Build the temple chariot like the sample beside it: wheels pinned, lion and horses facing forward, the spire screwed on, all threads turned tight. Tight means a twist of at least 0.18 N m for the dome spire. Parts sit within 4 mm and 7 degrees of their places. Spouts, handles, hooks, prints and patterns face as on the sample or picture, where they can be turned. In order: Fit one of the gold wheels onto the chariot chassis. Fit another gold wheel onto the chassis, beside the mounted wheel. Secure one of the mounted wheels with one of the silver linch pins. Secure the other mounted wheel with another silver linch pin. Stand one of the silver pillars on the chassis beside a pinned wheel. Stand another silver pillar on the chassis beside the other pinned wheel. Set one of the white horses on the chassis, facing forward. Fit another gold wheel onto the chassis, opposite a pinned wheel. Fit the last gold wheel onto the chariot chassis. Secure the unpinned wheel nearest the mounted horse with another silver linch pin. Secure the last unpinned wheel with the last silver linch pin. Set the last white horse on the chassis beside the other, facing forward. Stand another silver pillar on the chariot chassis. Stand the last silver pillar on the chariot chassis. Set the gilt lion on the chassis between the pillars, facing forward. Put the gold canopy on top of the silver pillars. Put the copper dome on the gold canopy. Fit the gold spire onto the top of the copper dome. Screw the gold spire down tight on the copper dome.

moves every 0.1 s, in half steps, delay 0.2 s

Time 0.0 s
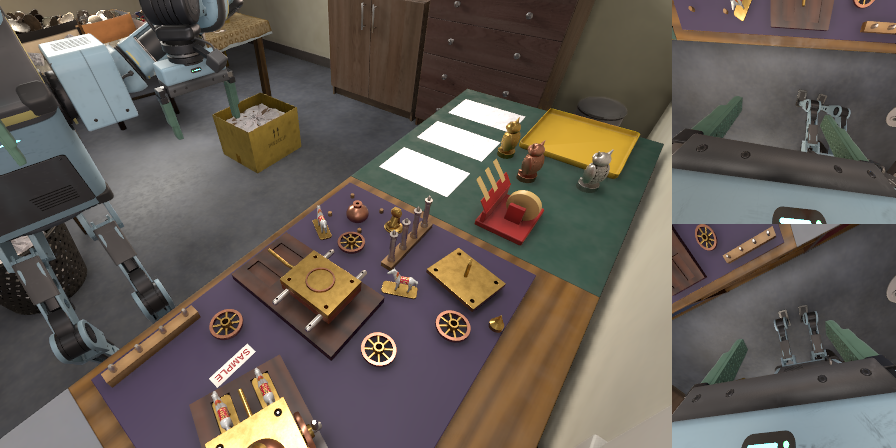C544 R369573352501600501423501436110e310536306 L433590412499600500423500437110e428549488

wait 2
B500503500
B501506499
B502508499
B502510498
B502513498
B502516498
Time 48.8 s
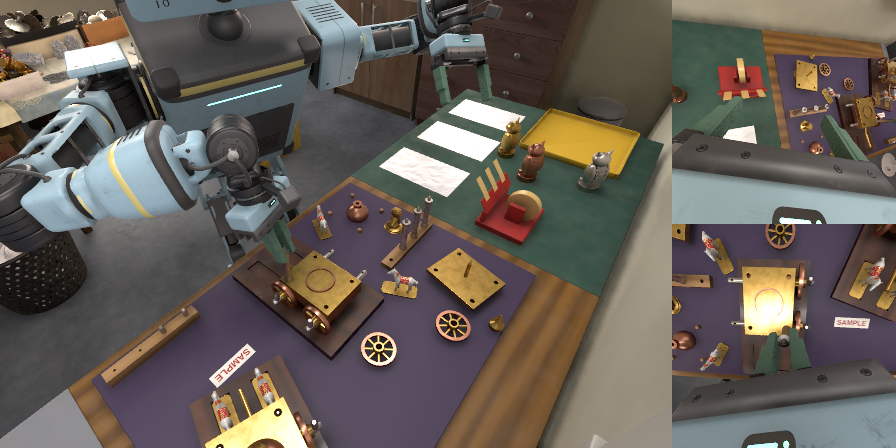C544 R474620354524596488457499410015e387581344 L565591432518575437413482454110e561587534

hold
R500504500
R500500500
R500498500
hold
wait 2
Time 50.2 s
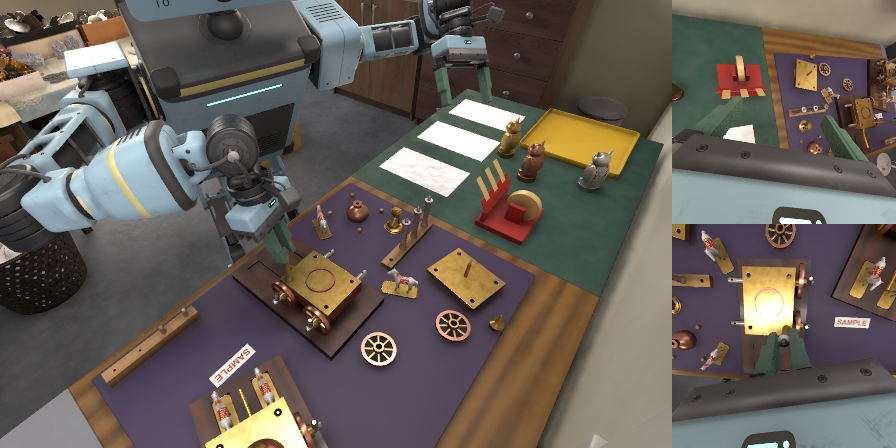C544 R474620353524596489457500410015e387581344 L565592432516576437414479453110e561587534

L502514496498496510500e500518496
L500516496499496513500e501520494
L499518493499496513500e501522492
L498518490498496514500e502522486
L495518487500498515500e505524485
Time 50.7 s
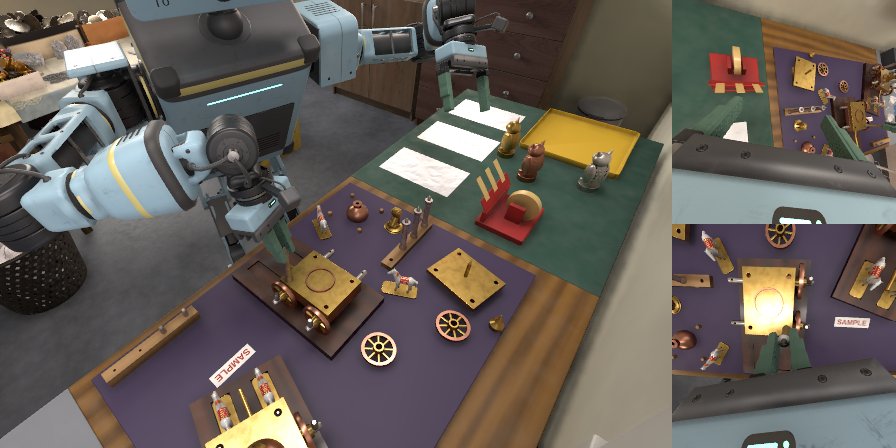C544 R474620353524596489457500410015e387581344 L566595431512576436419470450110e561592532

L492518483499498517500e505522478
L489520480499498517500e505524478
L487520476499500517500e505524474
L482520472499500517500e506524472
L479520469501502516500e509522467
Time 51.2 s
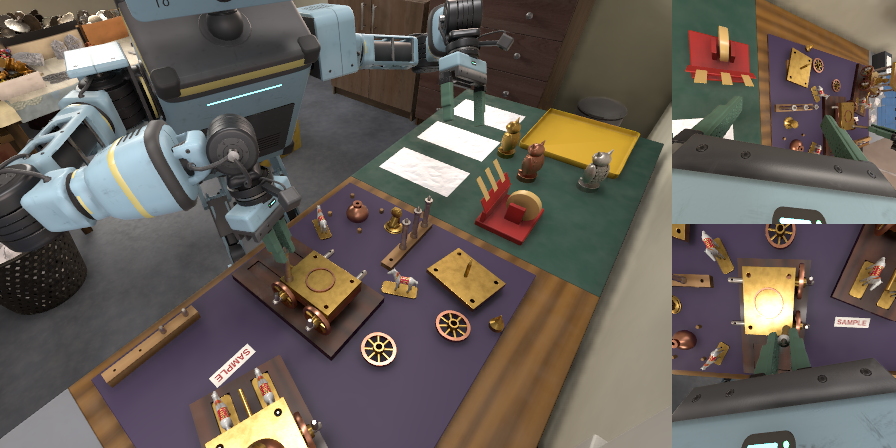C544 R474620353524596489457500410015e387581344 L563601426501576435425458449110e562599528

L476518465501502516500e510522458
L472516461501504516500e510518454
L467514461504506515500e510514454
L464512459505506513500e512508450
L461510456506506511500e512502449
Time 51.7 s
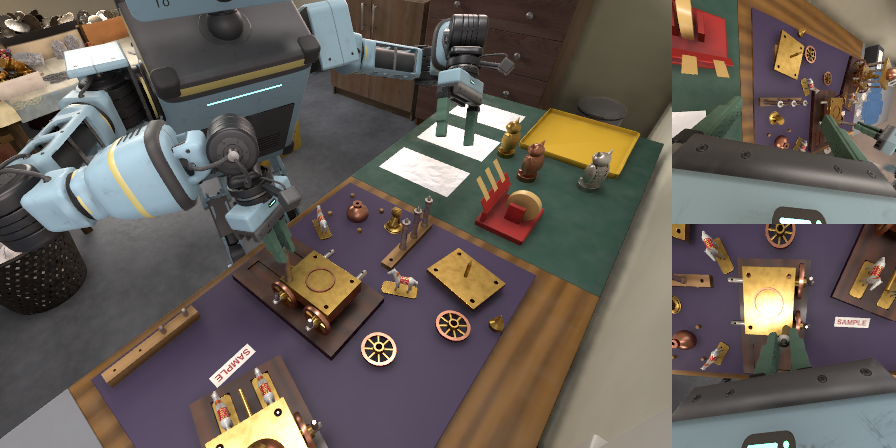C544 R474620353524596489457500410015e387581344 L557606417488577437431448450110e565604518

L457508454507508510500e511500446
L454506455507510508500e510496443
L454506457508510506500e510490443
L455504460509508504500e509484442
L454502461509508500500e508478444
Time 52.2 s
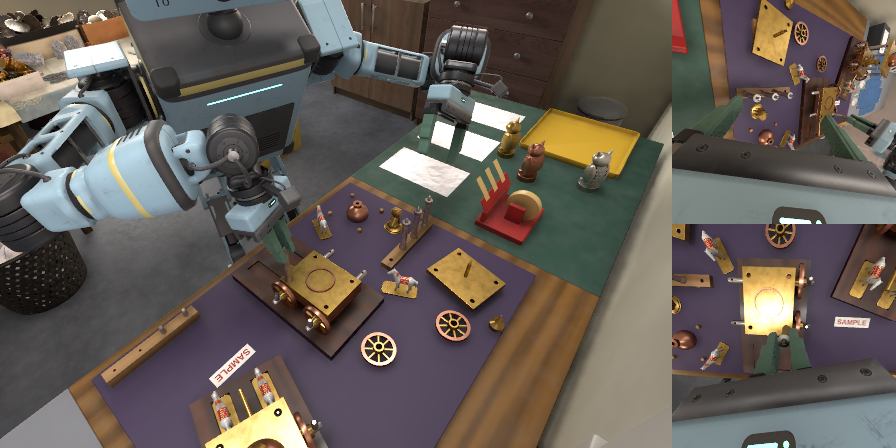C544 R474620353524596489457500410015e387580344 L545608405476579443432445451110e568605503

L455502464510508498500e507472446
L458502468511508496500e505466445
L462502472512506492500e503462449
L465500475513506491500e501460450
L471500478513504491500e499456453
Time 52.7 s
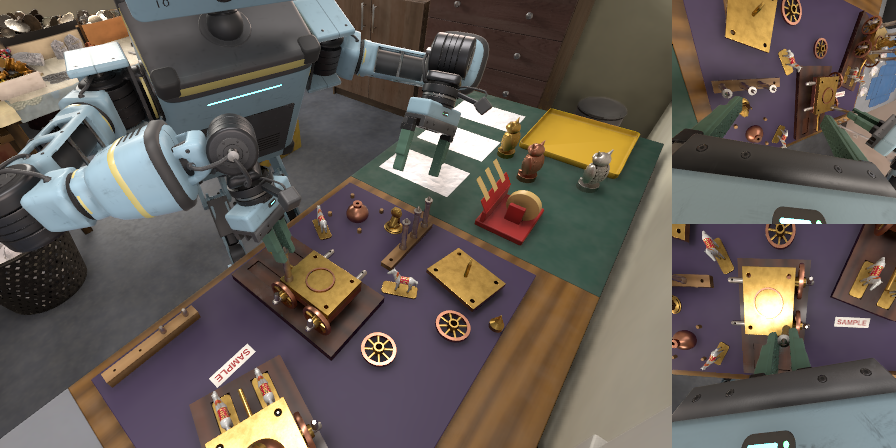C544 R474620353524596489457500410015e387581344 L533609395474585454428451451110e570598487

L476502480512502488500e498450457
L481502483511502485500e496448461
L489500486511500485500e495450467
L492500490511498485500e493448468
L497498492509498484500e491450472
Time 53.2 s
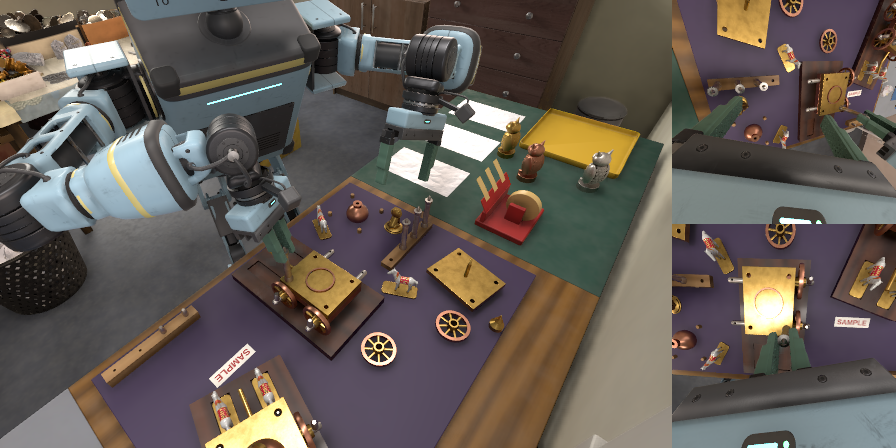C544 R474620353524596489457500410015e387580344 L527609389483592465422466448110e569586475

L501496494509498484500e492452479
L504496495509496484500e490452478
L507496494507494484500e490456484
L511496496507494485500e489458486
L512496499507496485500e491462491
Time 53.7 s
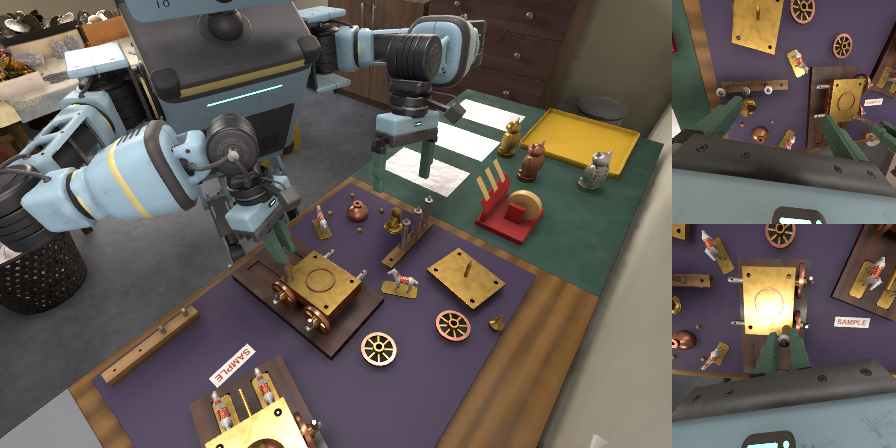C544 R474619354524596489457500410015e387581344 L527609388498596473419483443110e567572468

L513494500504496486500e489464491
L512494499503494488500e492472494
L511496500504494491500e492476494
L511494500503496493500e493478497
L509496500501498494500e494480499
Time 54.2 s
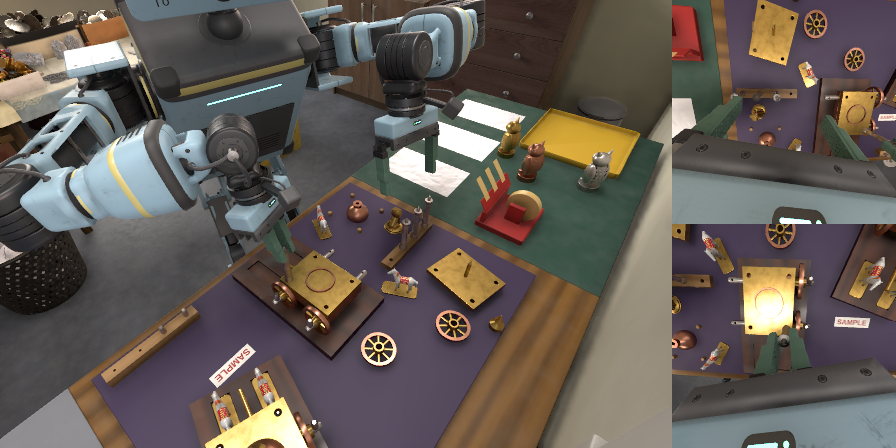C544 R474619354524596488457500410015e387580344 L530608387511597478421495439110e564563465

L506496501501498494500
hold
L502500501
hold
hold
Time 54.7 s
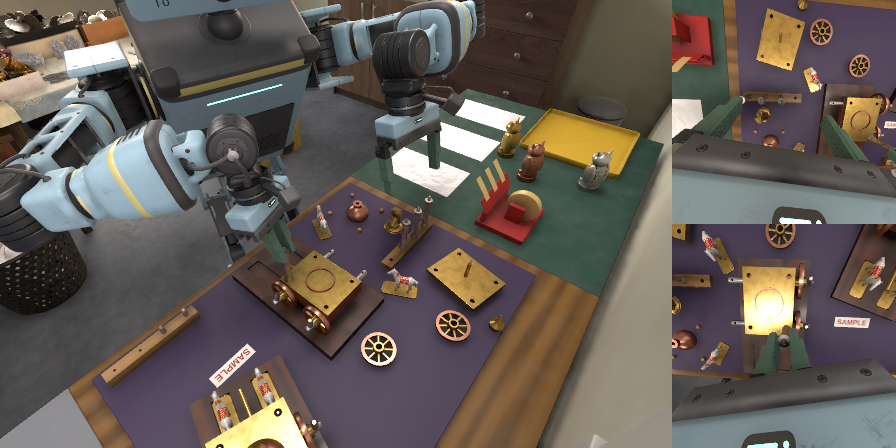C544 R474619353524596489457500410015e387581344 L532607387517597480422500437110e563558464

hold
R500500500500500500513 L500500500500500500460
L500500500500500500460
L500500500500500500460
L500500500500500500460
L500500500500500500460
L500500500500500500465
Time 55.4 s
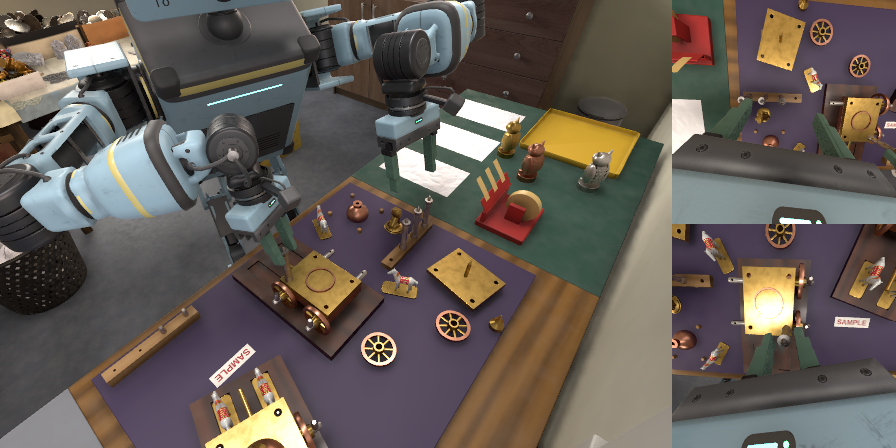C544 R474619353524596489457500410028e387581344 L532607387517597480422500437077e563558465

hold
hold
R499488502 L500508500
R497460503 L497528501502500501500
R487442494500502500500 L496554500
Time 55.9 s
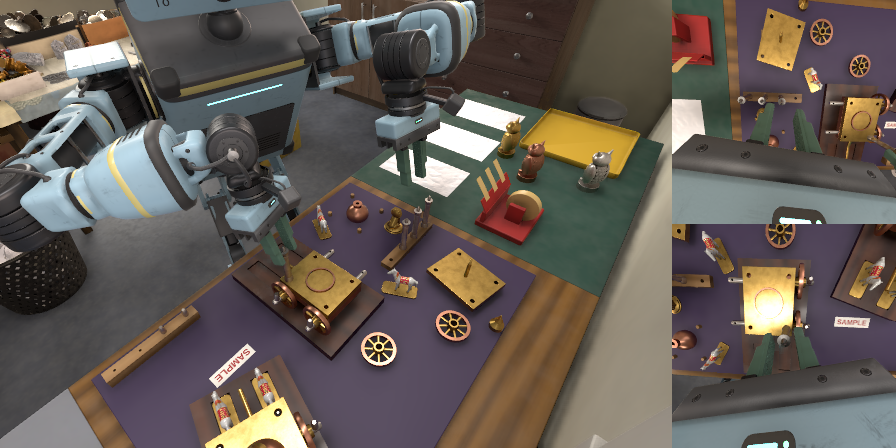C544 R474619353524596489457500410028e387581344 L532607387517597480422500437028e563558465

R467448476504508502500 L496576500
R447472458505514502500 L496582500500502500500
R433504443506518505500e438502500 L498570499e502528495
R428530436506518505500e431512502 L499548497e501514494
R427542434506518505500e432522504 L498524499
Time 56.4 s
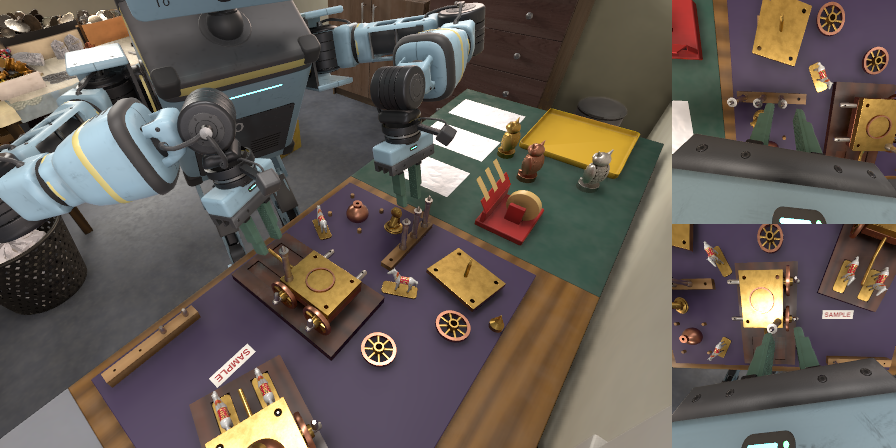C544 R467609349522597489452501412028e381576344 L531622388516597481422500438028e564566463

R429546435506518505500e438524507
R430546435505518504500e443520509 L502498501
R431548438505516504500e447518511
R436548442505516504500
R444546450505514504500 L500500500502500501500
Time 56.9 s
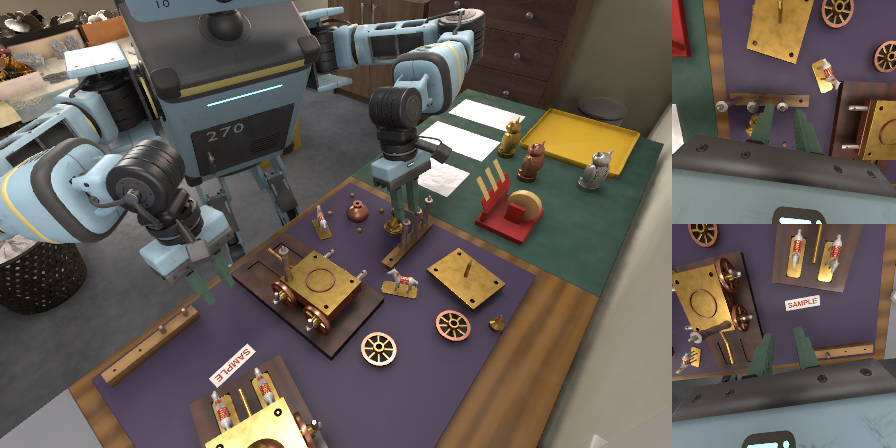C544 R448619332517598492438504422028e364581345 L531628387516597480422500438028e564568463

R459540464503512503500
R477530478501508503500
R491514491
hold
R500500500
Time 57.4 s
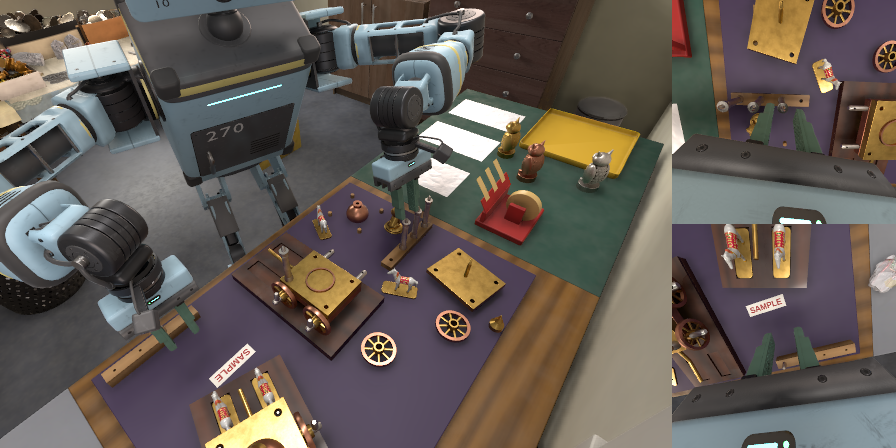C544 R435630320512599494429504430028e356585348 L531628387516597481422500438028e564567463

hold
L500506500500498500500
L501520498498494499500
L501530498498492499500
L503532499500494500500
L503530499
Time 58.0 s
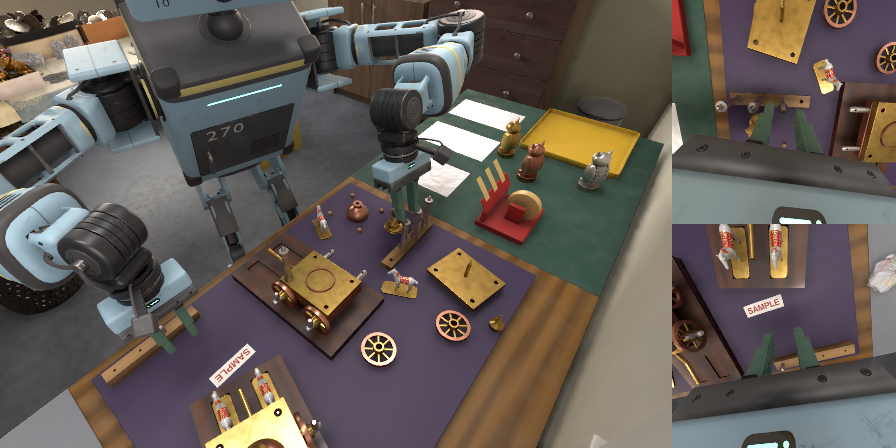C544 R434631320512599493429504430028e355586348 L531630387516597481423500436028e564568462

L501524498
L501514498
hold
L500502500
hold
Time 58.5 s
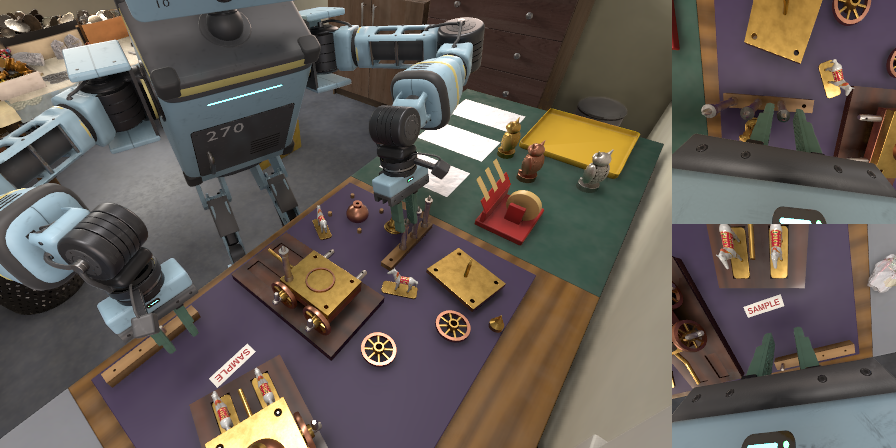C544 R435631320512599493429504430028e355586348 L531637387517597481425500434028e564572461

hold
L500500500500500500472
hold
hold
hold
L500492500
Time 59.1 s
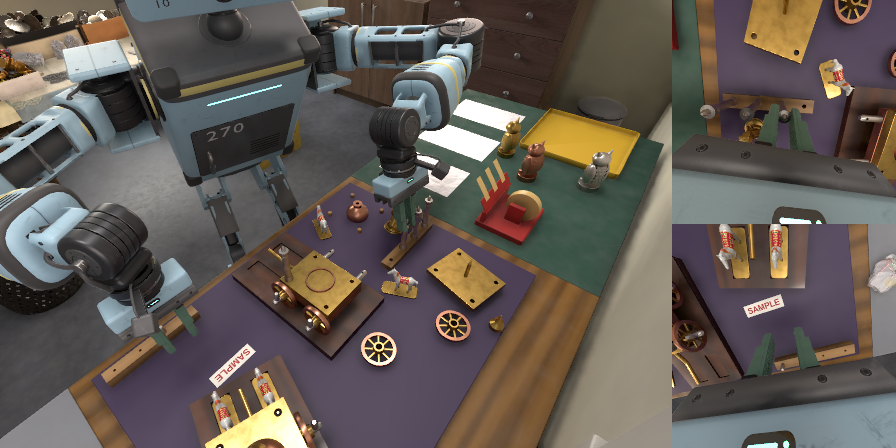C544 R435631320512599493429504430028e355586348 L531637387517597481425500434015e564572461

L500476500
L497458497
L487444485500502500500
L472438470500504500500
L455440449500506500500
L441450431500506500500e454470428
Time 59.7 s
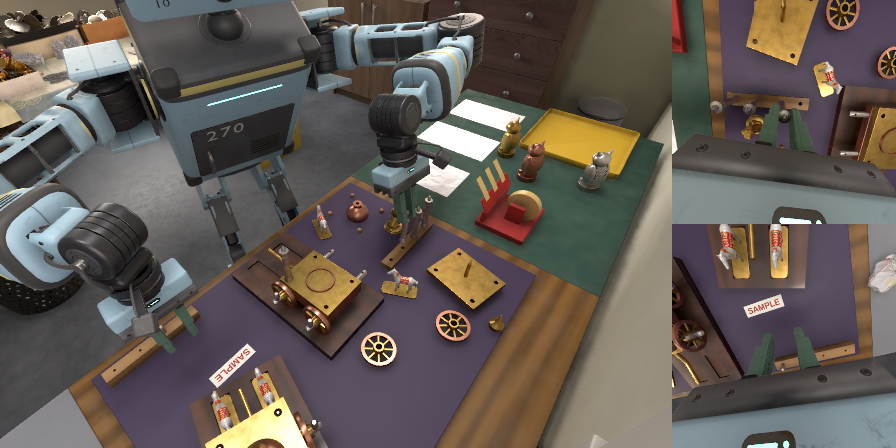C544 R435631320512599493429504430028e355586348 L530629386517597481424500435015e564568460

L433462421500506500500e441470418
L432472418500506500500
L432478418498506499500
L432486418498506499500
L430490418500506500500
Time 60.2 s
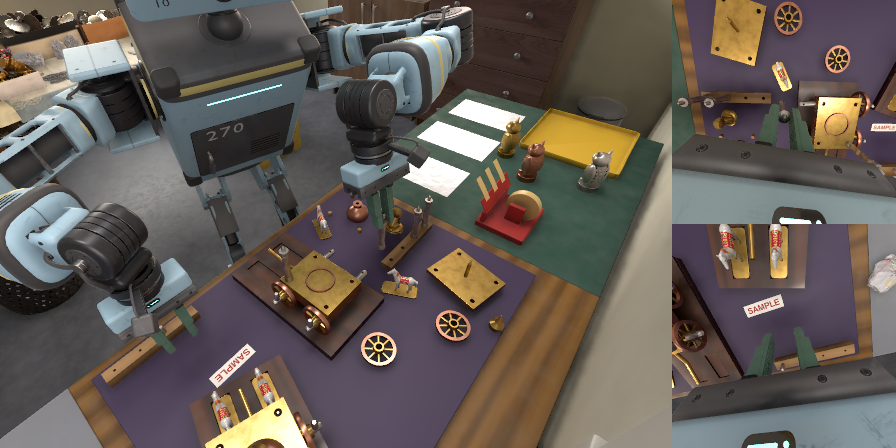C544 R435631320512599493429504430028e355585348 L515617367516597481421501439015e550561442

L429494419500506500500
L435500424
L446506436497504501500
L461514451497504501500
L478516470
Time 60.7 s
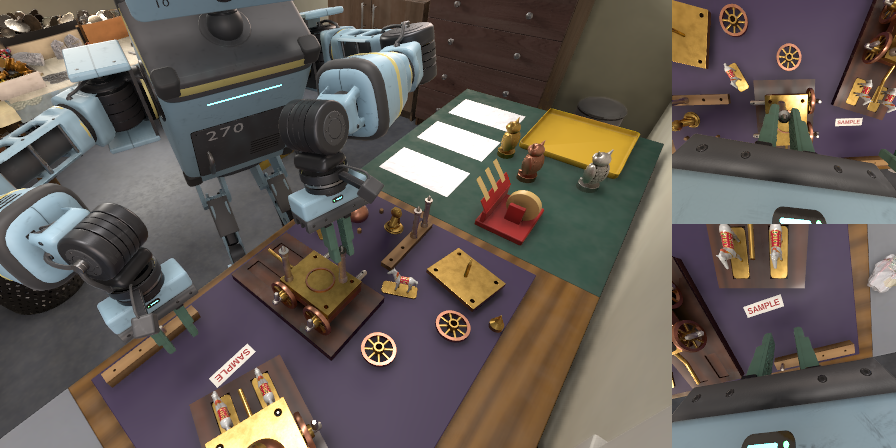C544 R435631320512599493429504430028e355586348 L496615346515597481418501443015e528562423

L492510488
L499504497
hold
hold
L500504500
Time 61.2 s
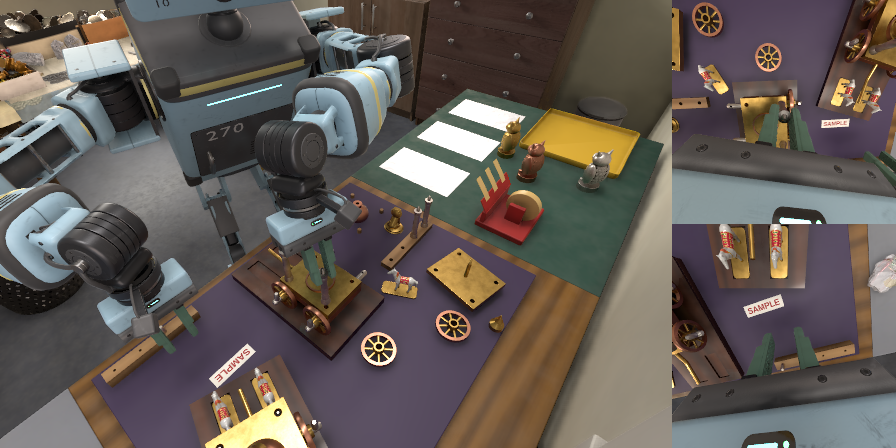C544 R435631320512599493429504430028e355586348 L490617339514597479417500444015e520565418

L500510500
L500512500497500501500
L500512500
L500512500500500500500
L500514500
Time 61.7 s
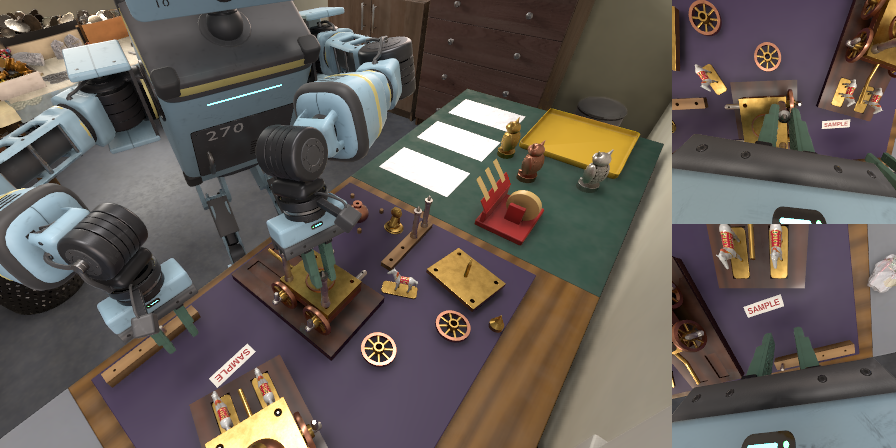C544 R435631320512599493429504430028e355586348 L490619339514597478417499444015e520566418

L500516500
L500516500
L500512500
hold
hold
